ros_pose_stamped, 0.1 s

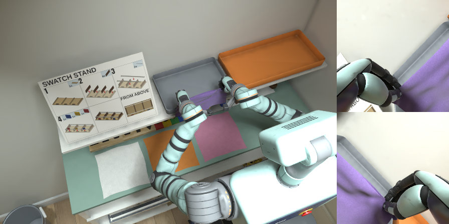R 479 -58 443, 40 0 -92, 92 0 40, 0, tips 13 34 103, 18 46 104, 4 46 104. L 480 133 442, 39 0 -92, -92 -1 -39, 0, tips 12 -35 103, 17 -45 105, 4 -45 104. Base. Camera -154 376 1449, 51 -15 -85, -34 -94 -4
right_pose: {position: {x: 0.4792, y: -0.0582, z: 0.4429}, orientation: {x: 0.691, y: 0.694, z: 0.144, w: 0.144}}
right_gripper: {position: 0.0000}
right_thumb: {thumb_x: 0.0133, thumb_y: 0.0339, thumb_z: 0.1027}
right_index: {index_x: 0.0181, index_y: 0.0457, index_z: 0.1044}
right_middle: {middle_x: 0.0039, middle_y: 0.0458, middle_z: 0.1040}
left_pose: {position: {x: 0.4798, y: 0.1330, z: 0.4416}, orientation: {x: -0.696, y: 0.690, z: -0.143, w: 0.142}}
left_gripper: {position: 0.0000}
left_thumb: {thumb_x: 0.0124, thumb_y: -0.0349, thumb_z: 0.1026}
left_index: {index_x: 0.0172, index_y: -0.0452, index_z: 0.1048}
left_middle: {middle_x: 0.0036, middle_y: -0.0449, middle_z: 0.1038}
base: {forward: 0.0000, left: 0.0000, turn_left: 0.000}

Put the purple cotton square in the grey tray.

right_pose: {position: {x: 0.5031, y: -0.0584, z: 0.4393}, orientation: {x: 0.693, y: 0.696, z: 0.135, w: 0.135}}
right_gripper: {position: 0.0003}
right_thumb: {thumb_x: 0.0134, thumb_y: 0.0390, thumb_z: 0.1008}
right_index: {index_x: 0.0175, index_y: 0.0405, index_z: 0.1023}
right_middle: {middle_x: 0.0039, middle_y: 0.0451, middle_z: 0.1039}
left_pose: {position: {x: 0.5027, y: 0.1326, z: 0.4390}, orientation: {x: -0.698, y: 0.691, z: -0.134, w: 0.132}}
left_thumb: {thumb_x: 0.0132, thumb_y: -0.0404, thumb_z: 0.1006}
left_index: {index_x: 0.0169, index_y: -0.0402, index_z: 0.1028}
left_middle: {middle_x: 0.0036, middle_y: -0.0447, middle_z: 0.1033}
